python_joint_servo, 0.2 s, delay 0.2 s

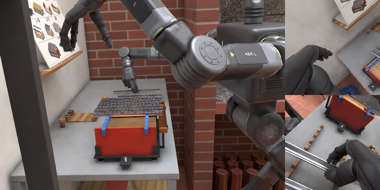R joints 49 64 -36 48 99 -107 -96, 371 -555 907, -21 -2 -98, 18 98 -5, 16, tips 17 29 124, 24 60 125, 7 60 126, -10 43 56, -22 42 51. L joints 94 25 -39 69 72 -103 16, 561 156 1269, -11 -16 -98, -90 43 3, 96, tips 15 12 123, 21 -106 124, 4 -106 125, -13 -107 122, -28 -104 102. Torso joints 325. Base. Camera 517 924 1364, -12 -94 -31, -99 14 -5
right.servo_j([0.851, 1.118, -0.622, 0.834, 1.724, -1.861, -1.668])
right.gripper.move(0.016)
right.move_thumb(0.017, 0.029, 0.124)
right.move_index(0.024, 0.060, 0.125)
right.move_middle(0.007, 0.060, 0.126)
right.move_ring(-0.010, 0.043, 0.056)
right.move_little(-0.022, 0.042, 0.051)
left.servo_j([1.641, 0.440, -0.676, 1.211, 1.249, -1.790, 0.276])
left.gripper.move(0.096)
left.move_thumb(0.015, 0.012, 0.123)
left.move_index(0.021, -0.106, 0.124)
left.move_middle(0.004, -0.106, 0.125)
left.move_ring(-0.013, -0.107, 0.122)
left.move_little(-0.028, -0.104, 0.102)
torso.move(0.325)
base.move(0.000, 0.000, 0.000)

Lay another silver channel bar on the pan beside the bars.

right.servo_j([0.834, 1.112, -0.563, 1.220, 1.800, -1.820, -1.271])
right.gripper.move(0.001)
right.move_thumb(0.019, 0.059, 0.112)
right.move_index(0.022, 0.045, 0.120)
right.move_middle(0.006, 0.045, 0.119)
right.move_ring(-0.011, 0.043, 0.055)
right.move_little(-0.022, 0.042, 0.050)
left.servo_j([1.640, 0.439, -0.676, 1.212, 1.249, -1.790, 0.278])
